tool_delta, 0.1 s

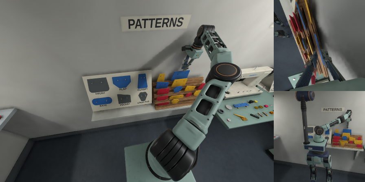R 407 446 669, -3 99 11, -17 -12 98, 19. Base. Head -10 48. Camera 772, 0 74 67, 100 0 0

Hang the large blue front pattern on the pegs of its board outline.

R501502505
